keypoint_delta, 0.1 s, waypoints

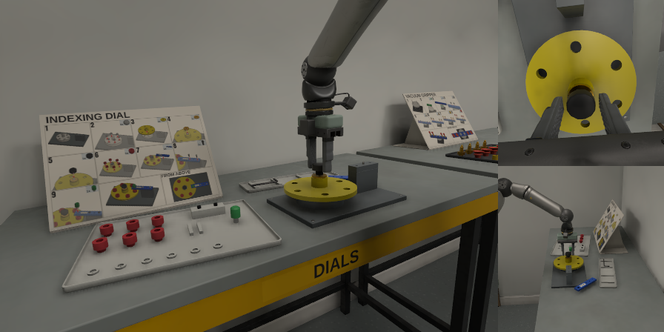R 163 155 661, 0 100 0, 43 0 -90, 45. Camera 260, -1 22 98, 100 6 0

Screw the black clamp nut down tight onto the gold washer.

R501500501464500457534500540
